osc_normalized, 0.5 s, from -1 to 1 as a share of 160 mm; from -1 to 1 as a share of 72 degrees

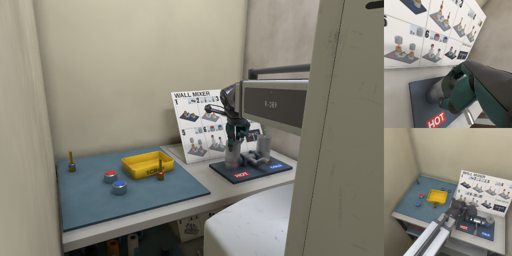R 641 -164 100, -1 0 -100, 72 -69 -1, 46, tips 15 17 122, 24 78 123, 5 79 123, -8 28 65, -17 30 57. Base. Camera -147 353 433, 88 -39 -28, -40 -92 2

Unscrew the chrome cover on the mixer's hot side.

[-0.012, 0.002, 0.001, -0.006, -0.003, 0.717, 0.33, 0.000, 0.000, 0.000, 0.000, 0.000, 0.000, 0.000, 0.000, 0.000, 0.000, 0.000, 0.000, 0.000, 0.000, 0.000, 0.000, 0.000, 0.000]
